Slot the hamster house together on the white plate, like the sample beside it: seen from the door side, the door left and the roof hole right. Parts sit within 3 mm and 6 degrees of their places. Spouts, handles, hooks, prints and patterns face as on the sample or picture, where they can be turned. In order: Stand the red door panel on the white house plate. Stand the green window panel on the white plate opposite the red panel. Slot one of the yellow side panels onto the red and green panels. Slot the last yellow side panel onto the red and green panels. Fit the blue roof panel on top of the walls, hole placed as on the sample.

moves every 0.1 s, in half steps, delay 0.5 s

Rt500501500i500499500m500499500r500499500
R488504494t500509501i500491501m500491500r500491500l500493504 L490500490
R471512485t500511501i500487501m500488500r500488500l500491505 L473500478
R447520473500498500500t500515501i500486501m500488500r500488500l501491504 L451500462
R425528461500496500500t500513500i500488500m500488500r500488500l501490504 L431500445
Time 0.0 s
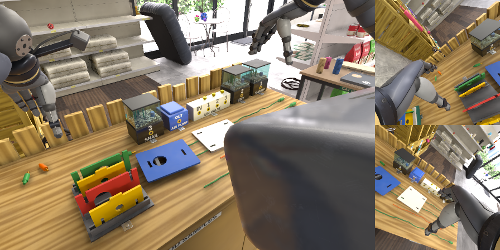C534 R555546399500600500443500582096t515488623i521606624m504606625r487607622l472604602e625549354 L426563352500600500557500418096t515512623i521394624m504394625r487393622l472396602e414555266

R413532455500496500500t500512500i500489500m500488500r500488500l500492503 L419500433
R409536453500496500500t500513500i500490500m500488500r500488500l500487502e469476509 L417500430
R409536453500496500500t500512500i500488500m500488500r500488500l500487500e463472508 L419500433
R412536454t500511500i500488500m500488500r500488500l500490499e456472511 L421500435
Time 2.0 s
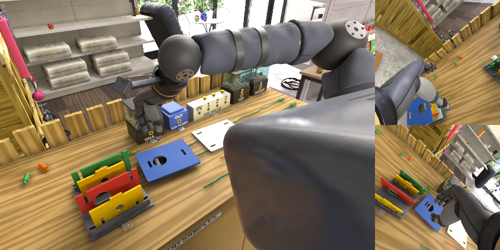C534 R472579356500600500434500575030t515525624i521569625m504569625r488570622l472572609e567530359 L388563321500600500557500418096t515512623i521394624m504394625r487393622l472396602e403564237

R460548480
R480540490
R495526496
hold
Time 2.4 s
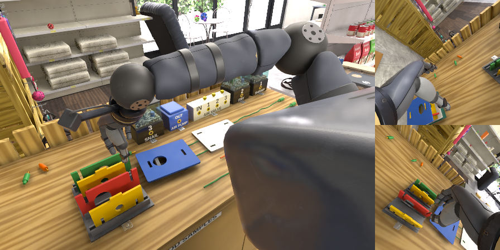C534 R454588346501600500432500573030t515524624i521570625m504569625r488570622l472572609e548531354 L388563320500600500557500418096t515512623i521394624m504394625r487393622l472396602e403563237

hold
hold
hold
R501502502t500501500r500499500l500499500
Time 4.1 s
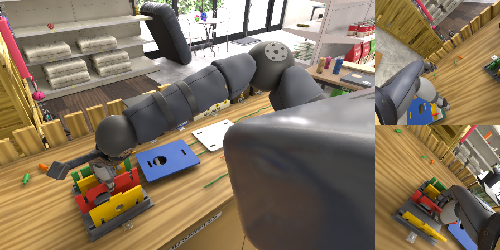C534 R448606344500600500432500573016t516533623i521563625m504564625r488565622l472567609e539538354 L388563321500600500557500418096t515512623i521394624m504394625r487393622l472396602e403564237

Rt500504500i500496500m500495500r500494500l500495500
Rt500504500i500496500m500495500r500494500l501495500
Rt500504500i500496500m500495500l501495500
Rt500501500i500499500m500499500
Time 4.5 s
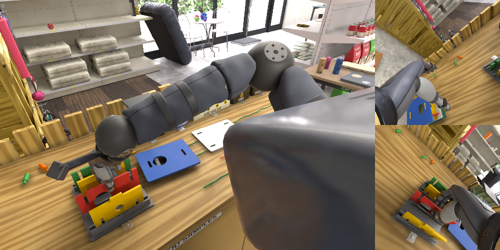C534 R448606344500600500432500573011t515534624i521560625m504560625r488559622l472562609e539538354 L388563321500600500557500418096t515512623i521394624m504394625r487393622l472396602e403564237

Rt500506498i500499499m500500499
Rt501510496i500497498m500499498l500499500
Rt501511496i500496498r500498499
Ri500494499m500497499r500497499l500499500
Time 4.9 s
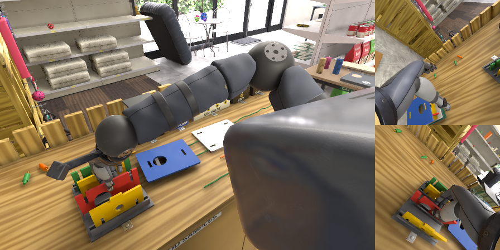C534 R448606344500600500432500573003t515537625i521556626m504554626r487552622l473555609e539538354 L388563321500600500557500418096t515512623i521394624m504394625r487393622l472396602e403564237

hold
Ri499494498
hold
Ri499495498
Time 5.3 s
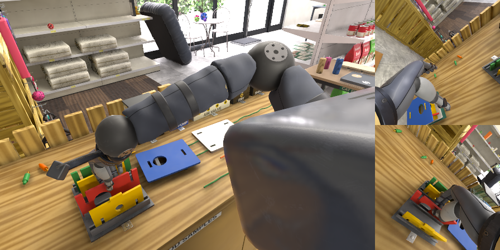C534 R448606344500600500432500573002t515539624i521556625m504555625r487552622l473553609e539538354 L388563321500600500557500418096t515512623i521394624m504394625r487393622l472396602e403564237

R502496499
R502478499
R500454500
R501426502
R508408504e522468486
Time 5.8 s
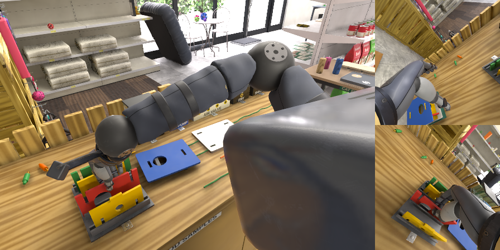C534 R448606344500600500432500573002t515538624i521556625m504554625r487551622l473552609e539538354 L388563321500600500557500418096t515512623i521394624m504394625r487393622l472396602e403564237

R527410519e540466493
R549424535502502499500
R569458551
R580488560500502500500
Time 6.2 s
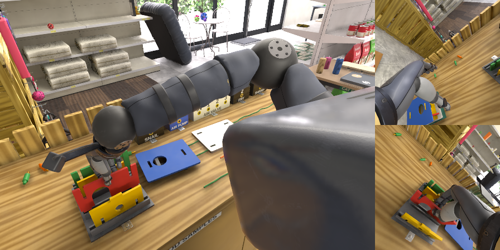C534 R448597344500600500432500573002t515538624i521556625m504554625r487551622l473552609e541535354 L388563321500600500557500418096t515512623i521394624m504394625r487393622l472396602e403564237

R587506565e589510535
R587510565499502498500e590512530
R586510560499504498500e589518525
R586512560e590526522
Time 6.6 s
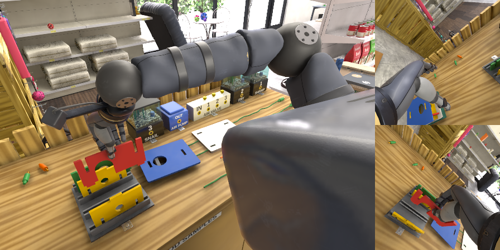C534 R457582350500600501432499574002t515538624i521556625m504554625r487551622l473552609e552530355 L388563320500600500557500418096t515512623i521394624m504394625r487393622l472396602e403564237

R585512563500502500500t499509497e589528518
R585512563500502500500e588532514
R585512563e586534508
R585512563502502499500
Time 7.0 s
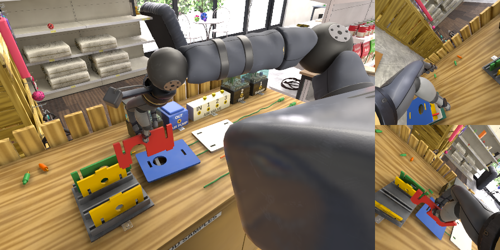C534 R476583364500600500434500575002t515538624i521556625m504554625r487551622l473552609e572533362 L388563321500600500557500418096t515512623i521394624m504394625r487393622l472396602e403564237

R584510562502504499500
R584512562
R585512563499502498500e573540490
R585514563499504498500e569538485
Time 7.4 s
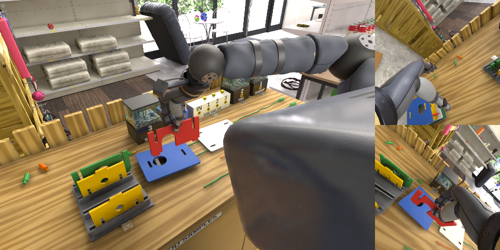C534 R494586378500600500435500576002t515538624i521556625m504554625r487551622l473552609e591540365 L388563321500600500557500418096t515512623i521394624m504394625r487393622l472396602e403564237

R584516562e564542485
R582522558e558544484
R567534549500502500500
R549546535
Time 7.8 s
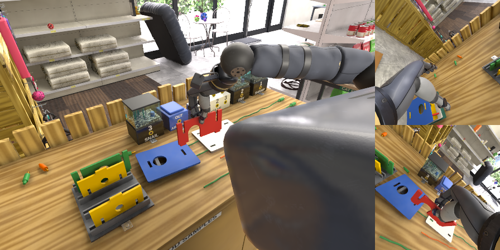C534 R512589392500600500436500577002t515538624i521556625m504554625r487551622l473552609e608549365 L388563321500600500557500418096t515512623i521394624m504394625r487393622l472396602e403564237

R527548519
R512538509
R501520502
R500506500 L499500498
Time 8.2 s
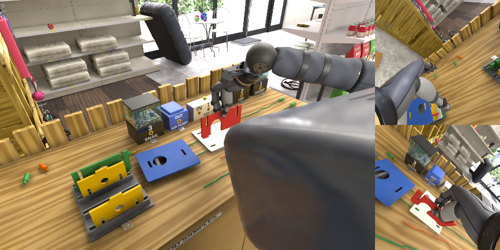C534 R529594404500600500438500578002t515538624i521556625m504554625r487551622l473552609e620558361 L388563321500600500557500418096t515512623i521394624m504394625r487393622l472396602e403564237

hold
hold
hold
R502502499504498502500
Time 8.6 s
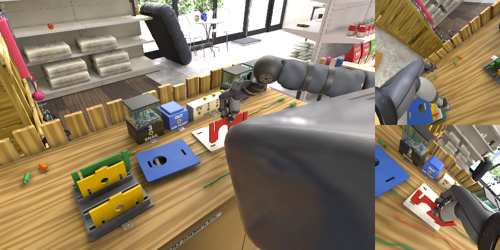C534 R533602407500600500438500578002t515538624i521556625m504554625r487551622l473552609e623563361 L388563321500600500557500418096t515512623i521394624m504394625r487393622l472396602e403564237

R500506497506494505500
R500510497506494505500
R502512499
R501514502
R498514501
R499514498
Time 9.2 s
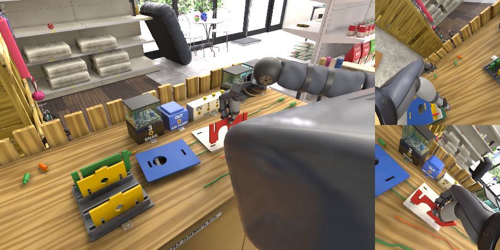C534 R533602407499600502437498578002t515538624i521556625m504554625r487551622l473552609e625564360 L388563321500600500557500418096t515512623i521394624m504394625r487393622l472396602e403564237

R500512497
R502508499
hold
hold
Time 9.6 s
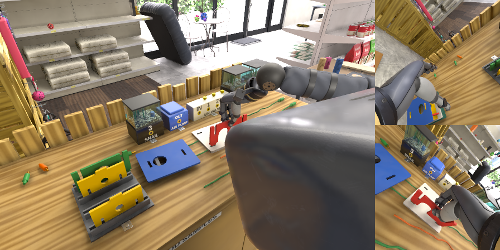C534 R533605407497600504436496576002t515538624i521556625m504554625r487551622l473552609e626566360 L388563321500600500557500418096t515512623i521394624m504394625r487393622l472396602e403564237

hold
hold
Rt499504499i500497499m500499500
Rt500501500i500500501m500500501r500500501
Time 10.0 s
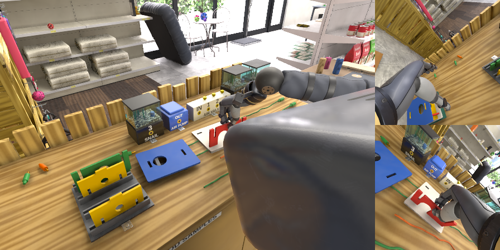C534 R533607407497600504436495576002t515538624i521556625m504554625r487551622l473552609e626566360 L388563320500600500557500418096t515512623i521394624m504394625r487393622l472396602e403564237

Rt500499500i500502500m500502500r500502500l500502500
Rt500497500i500503500m500503500r500503500l500503500
Rt500496499i500504499m500504499r500505500l500505500
Rt500495500i500504500m500506500r500508500l499508500
Rt500497500r500508499l500507500
Ri500501500r500506499l500506500
R500488500
R500468500l500502500
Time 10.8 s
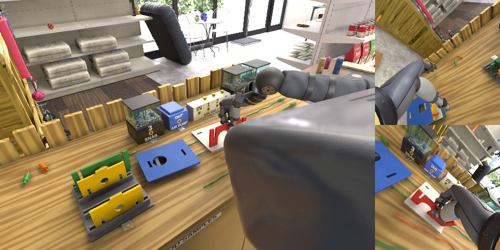C534 R533607407498600503436496576006t515536624i521559626m504556625r487553622l473555609e626567360 L388563320500600500557500418096t515512623i521394624m504394625r487393622l472396602e403564237

R493444498e491478502
R481422492e481462504
R457428480e466454511
R426460466e447452520
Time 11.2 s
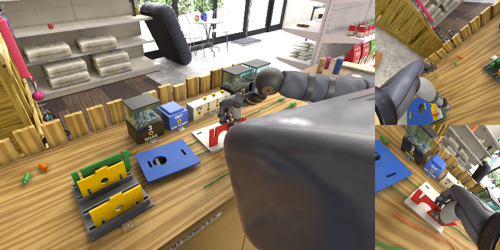C534 R533607407498600503436496576014t515533624i521562626m504561625r487561621l472563609e626566360 L388563320500600500557500418096t515512623i521394624m504394625r487393622l472396602e403564237

R409488459499498498500e433452524
R402502456
R402506456
R403506455
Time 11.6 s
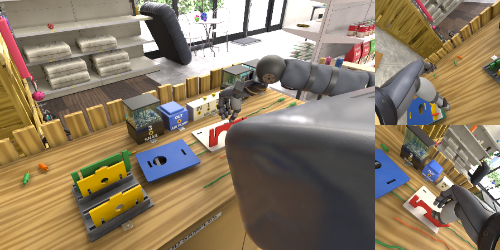C534 R530594406497600504436495576014t515532624i521562625m504561625r487562621l472564609e622559361 L388563321500600500557500418096t515512623i521394624m504394625r487393622l472396602e403564237

R403504455498498501500e412464514
R403504455497498500500e406466508
R403504455e405472504
R403506455e403478501
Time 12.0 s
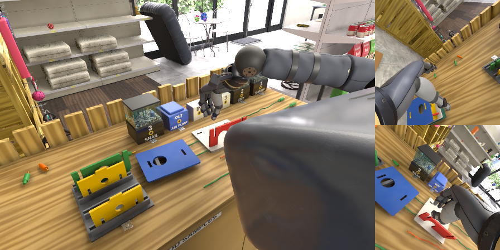C534 R511592397498600503435497576014t515532624i521562625m504561625r487562621l472564609e606550366 L388563321500600500557500418096t515512623i521394624m504394625r487393622l472396602e403564237

R403504455500498500500e404482495
R403506455e402486489
R403506455e401492485
R403504455500498500500e403496481
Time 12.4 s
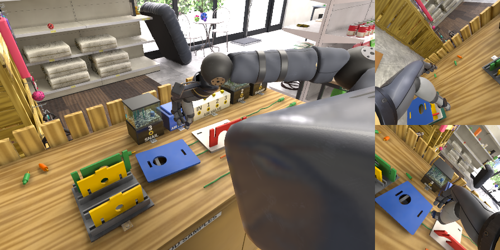C534 R490593387499600502434498575014t515532624i521562625m504561625r487562621l472564609e586543368 L388563321500600500557500418096t515512623i521394624m504394625r487393622l472396602e403564237

R405504457e403500475
R406504456e405504471
R414504460497500500500e414508470
R426504466e427510470
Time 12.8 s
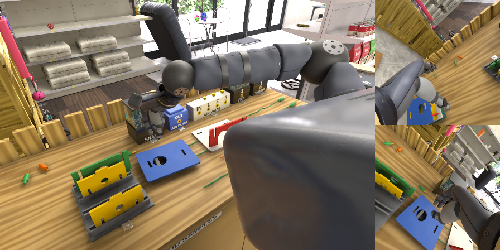C534 R469594377499600501434498575014t515532624i521562625m504561625r487562621l472564609e564540366 L388563321500600500557500418096t515512623i521394624m504394625r487393622l472396602e403564237

R445502474
R465502484
R481500492
hold
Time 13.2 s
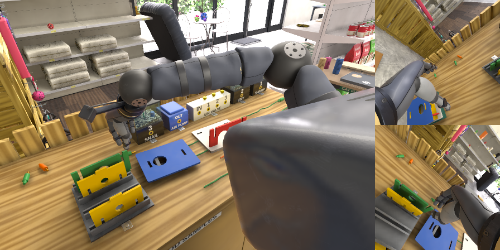C534 R449595368500600501433499574014t515532624i521562625m504561625r487562621l472564609e544541359 L388563321500600500557500418096t515512623i521394624m504394625r487393622l472396602e403564237

hold
hold
hold
R501512502500498500500
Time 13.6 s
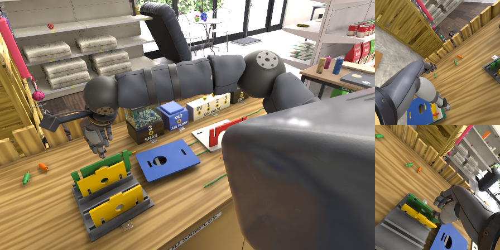C534 R438596363500600500433500574014t515532624i521562625m504561625r487562621l472564609e535543355 L388563320500600500557500418096t515512623i521394624m504394625r487393622l472396602e403564237

R501526502
R501534502
R501534502
R500526500
